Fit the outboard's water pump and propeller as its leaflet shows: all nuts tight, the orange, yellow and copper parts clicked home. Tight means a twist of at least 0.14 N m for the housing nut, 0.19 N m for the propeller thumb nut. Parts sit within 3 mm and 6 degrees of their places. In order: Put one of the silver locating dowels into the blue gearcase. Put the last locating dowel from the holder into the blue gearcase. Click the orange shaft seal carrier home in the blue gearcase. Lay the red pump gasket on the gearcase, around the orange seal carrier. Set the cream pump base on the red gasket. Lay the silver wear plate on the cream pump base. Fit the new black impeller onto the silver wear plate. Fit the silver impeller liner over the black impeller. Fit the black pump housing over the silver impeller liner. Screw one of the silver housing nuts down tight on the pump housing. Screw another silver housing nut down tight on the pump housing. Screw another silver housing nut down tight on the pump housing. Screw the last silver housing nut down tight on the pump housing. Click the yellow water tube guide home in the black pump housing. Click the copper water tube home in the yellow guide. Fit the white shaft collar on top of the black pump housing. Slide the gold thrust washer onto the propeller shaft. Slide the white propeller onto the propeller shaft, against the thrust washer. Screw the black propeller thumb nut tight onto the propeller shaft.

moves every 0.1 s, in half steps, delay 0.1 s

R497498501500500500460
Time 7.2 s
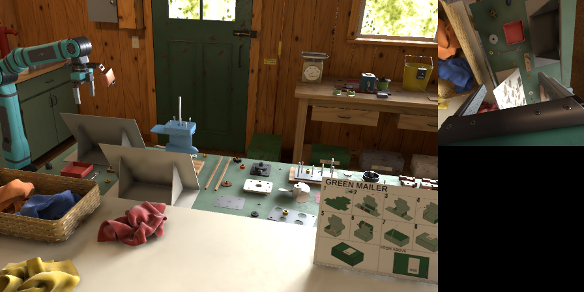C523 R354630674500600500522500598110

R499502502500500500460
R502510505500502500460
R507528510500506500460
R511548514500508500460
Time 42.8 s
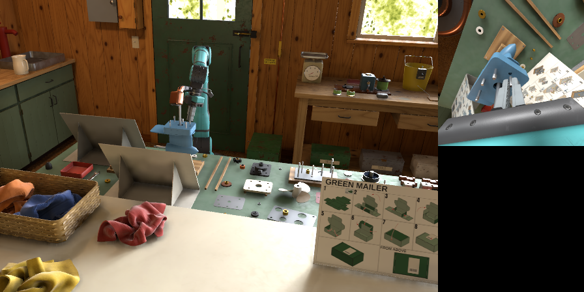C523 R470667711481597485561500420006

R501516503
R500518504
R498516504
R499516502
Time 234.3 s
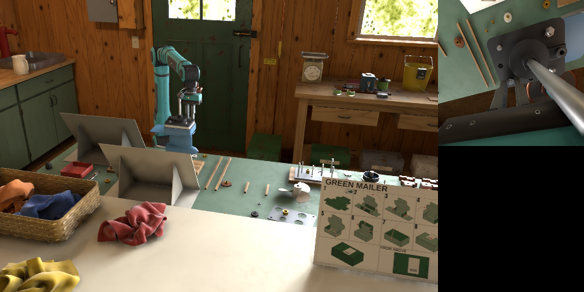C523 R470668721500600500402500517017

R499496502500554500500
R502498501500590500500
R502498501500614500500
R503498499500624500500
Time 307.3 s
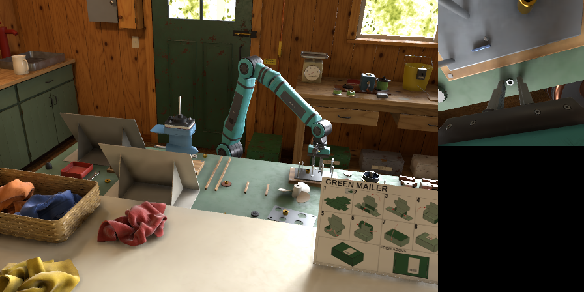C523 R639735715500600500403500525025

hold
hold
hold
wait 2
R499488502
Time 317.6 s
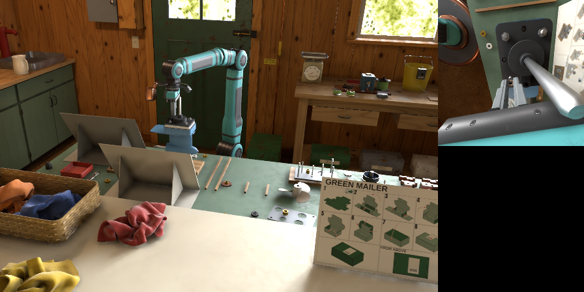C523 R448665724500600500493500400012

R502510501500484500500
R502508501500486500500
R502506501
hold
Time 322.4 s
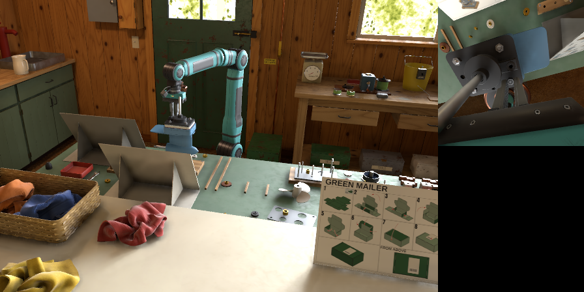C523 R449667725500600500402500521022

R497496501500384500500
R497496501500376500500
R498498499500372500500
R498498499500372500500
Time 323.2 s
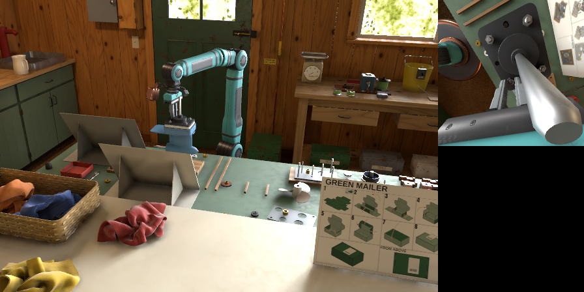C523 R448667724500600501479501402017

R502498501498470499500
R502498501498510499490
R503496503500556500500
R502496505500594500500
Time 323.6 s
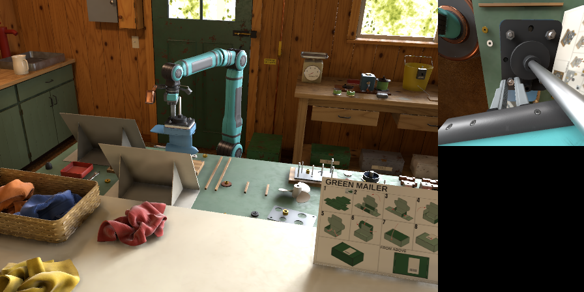C523 R448667724500600500494500400014

R504496506500618500500
R504496506500626500500
R506496507500628500500
R506496505500628500500
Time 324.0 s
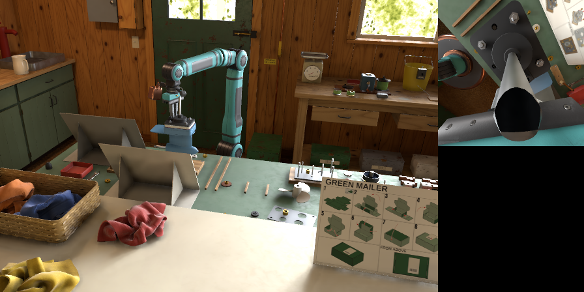C523 R448667725500600500427500431014

R506496505500626500500
R507496503500624500500
R505496502501604498500
R505496502501576498500
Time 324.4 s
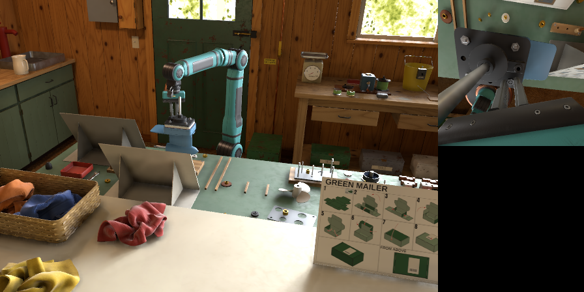C523 R449667725500600499400500506014

R504496502501534498500
R503496503500494500510
R501496503500450500503
R499498502500412500500
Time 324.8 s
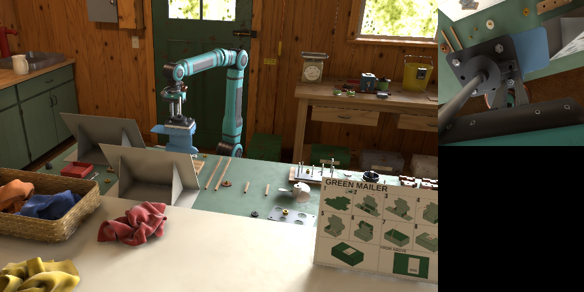C523 R449667725500600500403500523022

R496500500500386500500
R496500500500376500500
R498498499500374500500
R498496499502372501500
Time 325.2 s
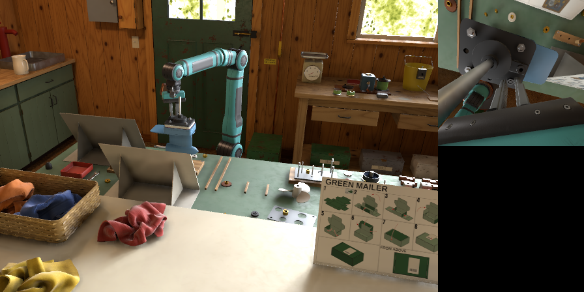C523 R448667725501600500412501453017

R499496497499372502500
R499498497499372502500
R501498498499390502500
R502498501500418500500
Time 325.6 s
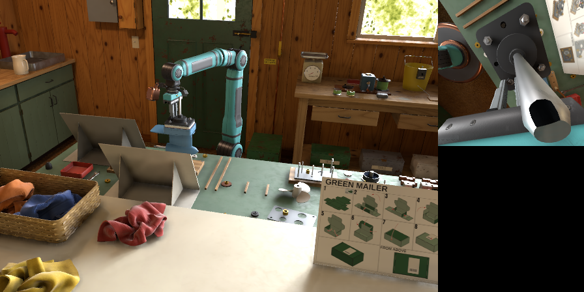C523 R448667724500600500475500403017

hold
R501498503498502499500
R501498503499548502490
R502498505500588500500
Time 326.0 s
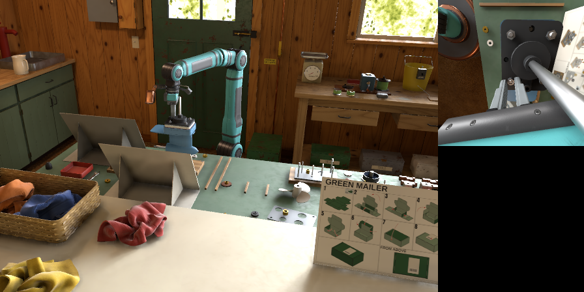C523 R448667724500600500496500400017

R504498506500614500500
R506498507500626500500
R506498505500628500500
R506498505500628500500
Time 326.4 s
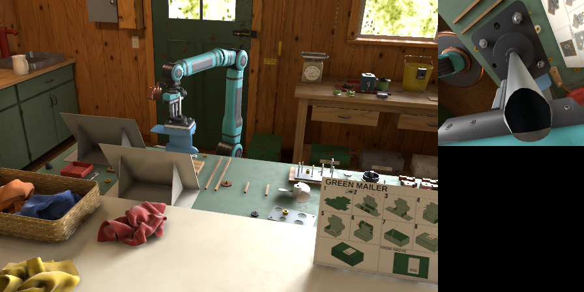C523 R448667725500600500430500428012

R507498503500626500500
R507498503501624498500
R505498502501610498500
R505498502501582498500
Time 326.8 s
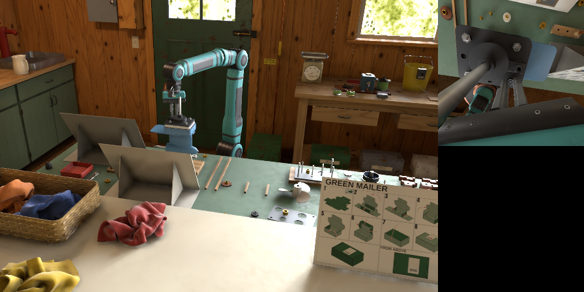C523 R449667725500600500400500502012

R504498502501550498500
R504498502499524497500
hold
hold
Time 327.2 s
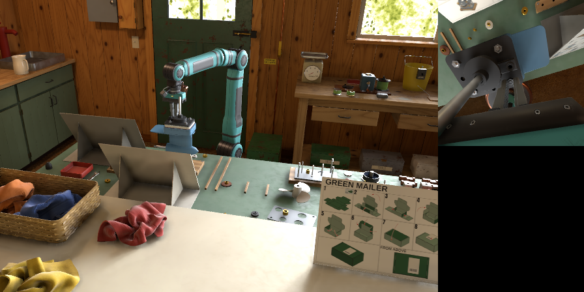C523 R449667725500600500406500533012

hold
R501498503500484500500
R501498503500462500510
R499498502500428500505
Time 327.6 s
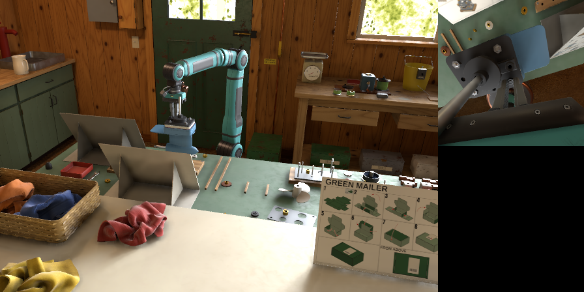C523 R449667725500600500404500528013

R499498502500400500500
R497498501500382500500
R497496501500376500500
R497496501499374502500
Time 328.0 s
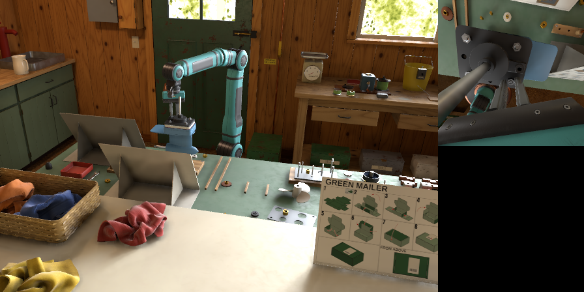C523 R449667725501600500407501464017

R498498499499372502500
R499498497499372502500
R499498497500376500500
R501498498500400500500
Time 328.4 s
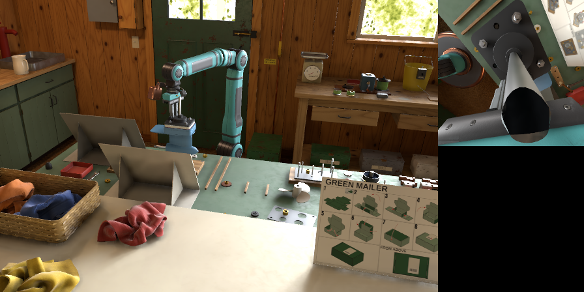C523 R448667725500600500464501407017

R502498501499434502500
R502498501497478501500
R501498503498518499490
R503498503500564500500
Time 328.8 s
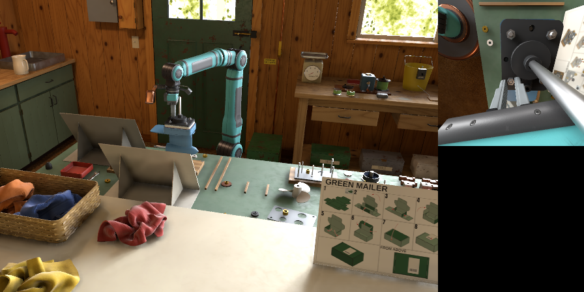C523 R448667724500600500500500400017

R504498506500602500500
R504498506500622500500
R504498506500628500500
R506498507500628500500
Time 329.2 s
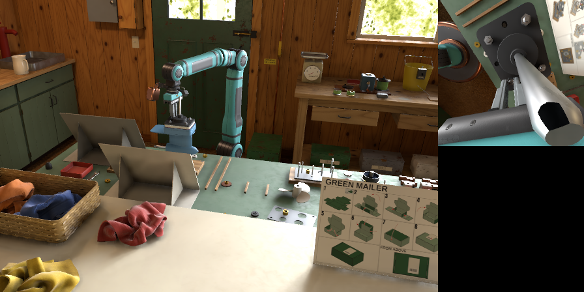C523 R448667725500600500440500420013

R506498505501628498500
R507498503501626498500
R507498503501622498500
R506498501501598498500
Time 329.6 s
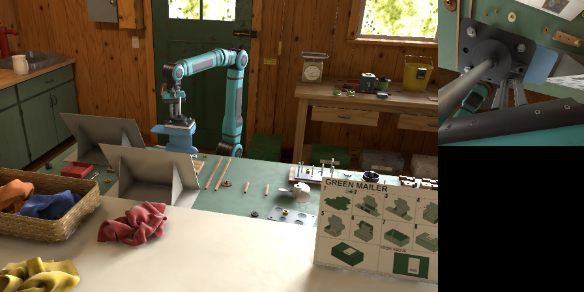C523 R449668725500600500400500491012

R504498500501568498500
R504498502501526498500
R502498501500486500510
R499498502500442500505
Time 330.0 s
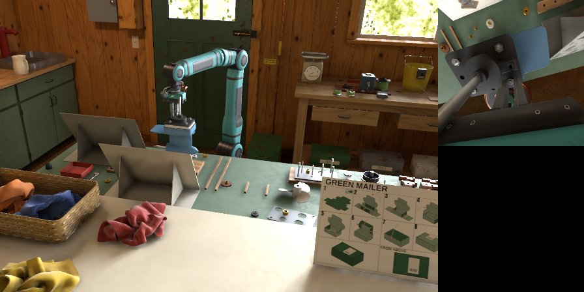C523 R449668725500600500404500528012

R497498501500406500500
R497496501500384500500
R497496501500376500500
R497498501500374500500
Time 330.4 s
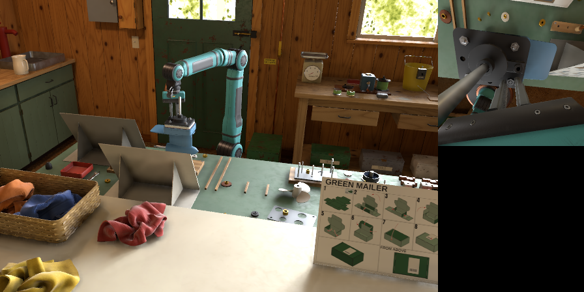C523 R448667725500600500405501468017

R498498499498372499500
R499498497497372501500
R501498498499374502500
R501498498499394502500
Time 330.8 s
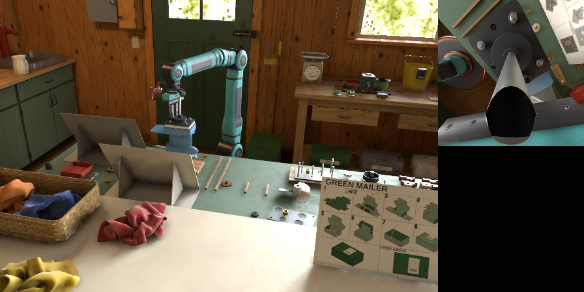C523 R448667725501600500460500408017

R501498498500424500500
R502498501500470500500
R503498503500510500490
R503498503498556499500
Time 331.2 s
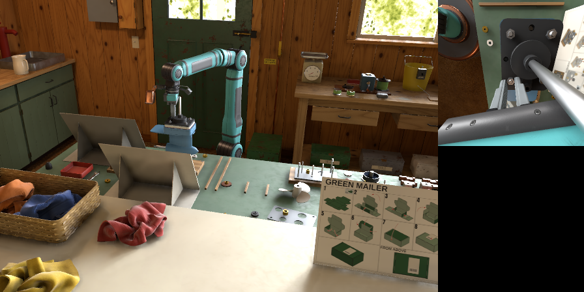C523 R448668724500600501500501400017

R502498505498594499500
R504498506500620500500
R504498506502628501500
R506498507502628501500
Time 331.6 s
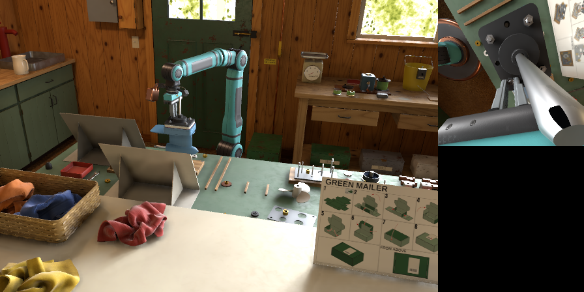C523 R448668725501600500443500418013

R506498505500626500500
R507498503500626500500
R507498503501624498500
R505498502501604498500
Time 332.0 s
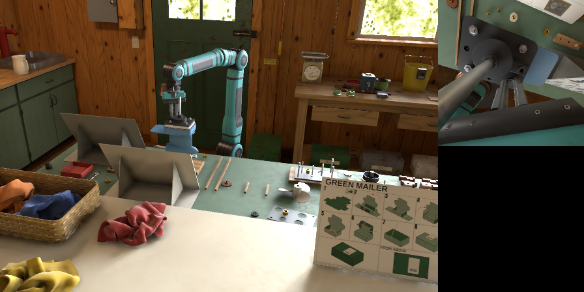C523 R449668725500600500401500487013

R505498502501574498500
R504498502501534498500
R501498503500494500510
R501498503500450500504
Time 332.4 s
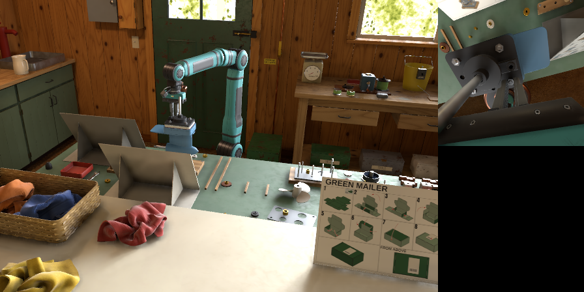C523 R449668725500600500404500529014

R499496502500412500500
R497498501500388500500
R496498500500376500500
R498498499500374500500
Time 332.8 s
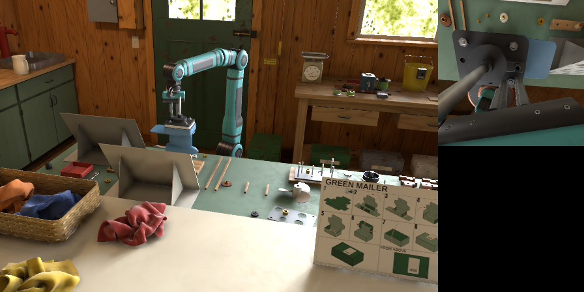C523 R449668725501600500404500472017

R498496499500372500500
R499498497499372502500
R499498497499372502500
R501498498499390502500
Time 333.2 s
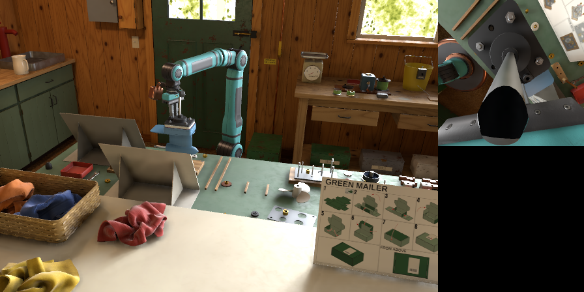C523 R448668725501600500456501410017

R500496500500418500500
R502498501
R501498503500502500500
R503498503499548502490
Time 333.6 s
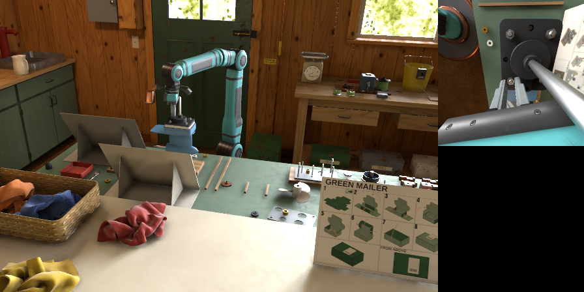C523 R448668724500600501501501400017

R503498503499588502500
R504498506498616499500
R506498507498626499500
R506498505500628500500
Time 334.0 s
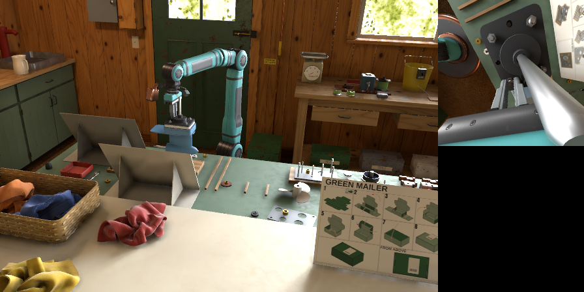C523 R448668725500600500446500416014

R506498505500628500500
R507498503500626500500
R507498503501624498500
R505498502501608498500
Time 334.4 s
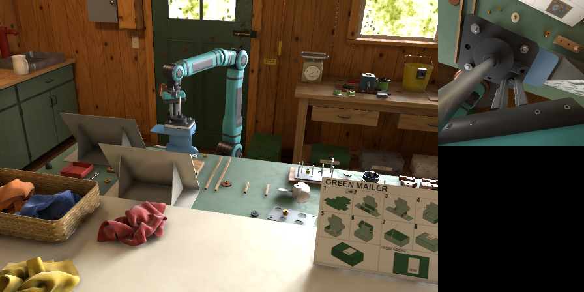C523 R449668725500600500401500483014

R505498502501582498500
R504498502501550498500
R504498502501524498500
hold
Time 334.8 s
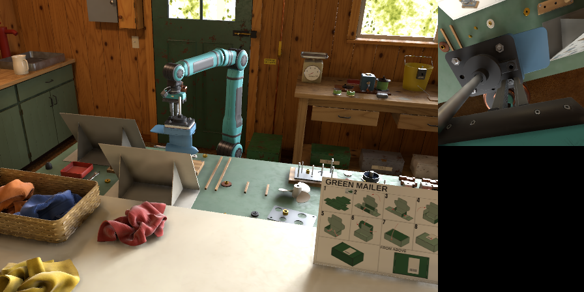C523 R449668725500600500405500531014

hold
hold
R501498503498484499500
R501498503500464500510
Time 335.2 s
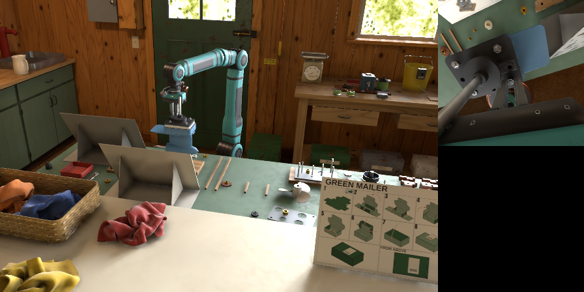C523 R449668725500600500405500530014

R499498502500430500503
R497498501500400500500
R497498501500382500500
R497498501500376500500
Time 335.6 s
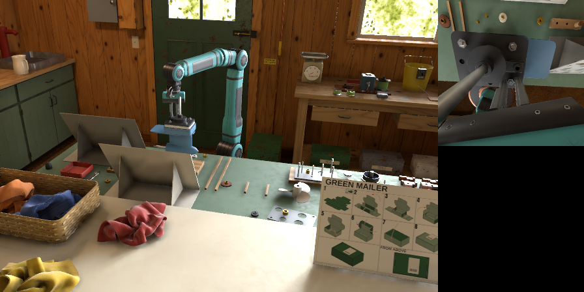C523 R449668725500600500403500474017

R498496499500374500500
R498496499500372500500
R498498499499372502500
R501498498499376502500
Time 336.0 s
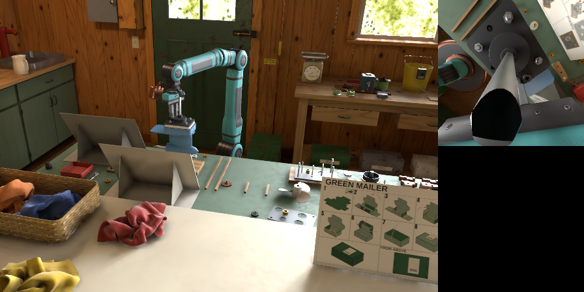C523 R448668725500600501454501411017

R501498498500400500500
R501498498500432500500
R502498501498478499500
R503498503497518501491
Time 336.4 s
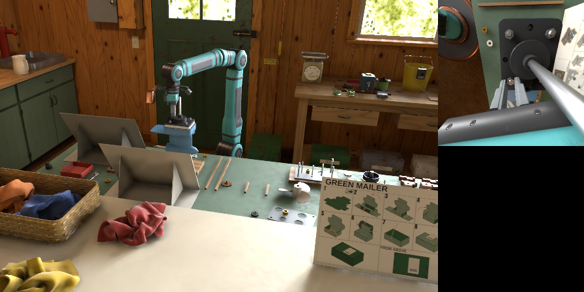C523 R448668724500600501501501400017

R503498503498566499500
R504498506500602500500
R504498506500622500500
R504498506500626500500
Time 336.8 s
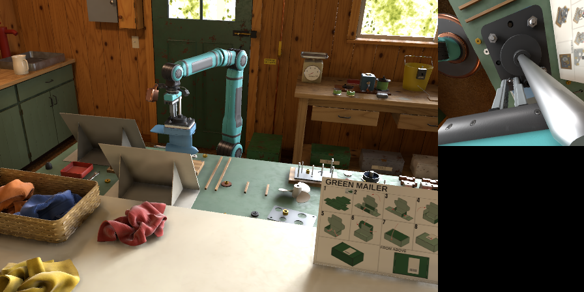C523 R448668725500600500448500415012

R504498506500628500500
R506498505501628498500
R506498505501626498500
R507498503501620498500
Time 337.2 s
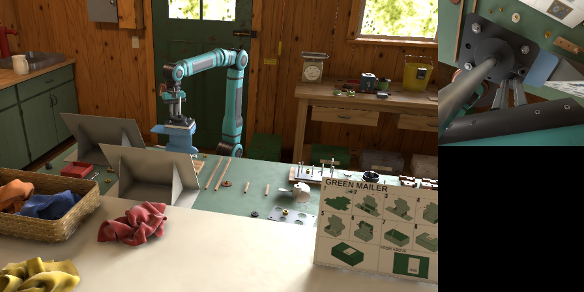C523 R449668725500600499402500481012

R505498502501598498500
R505498502501568498500
R503498503501526498500
R501498503501486498510
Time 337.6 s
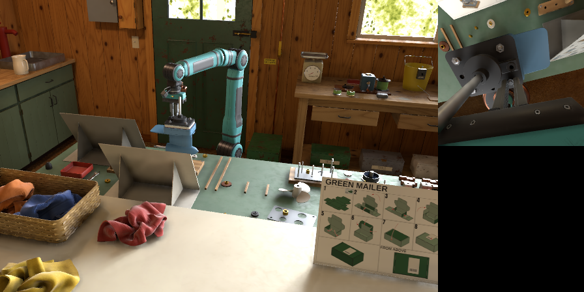C523 R449668725500600499404500529012

R500498504501442498505
R498498504500406500500
R497498501500384500500
R496498498500374500500
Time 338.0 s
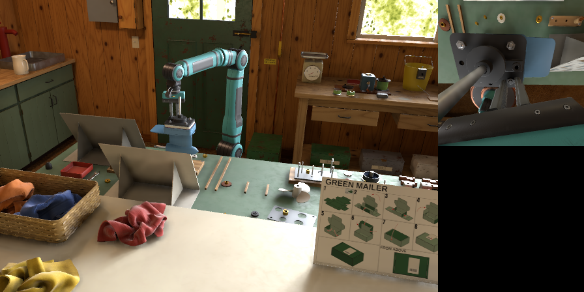C523 R449668725501600500402501478017

R496498498500372500500
R498498499499372502500
R500496500499372502500
R501496498499374502500
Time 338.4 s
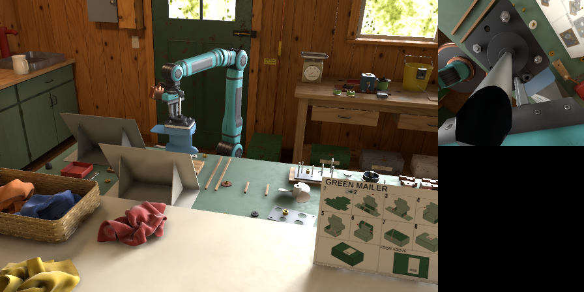C523 R448668725501600500451501413017

R501498498499394502500
R501498498499426502500
R502498501500470500500
R501498503500510500490
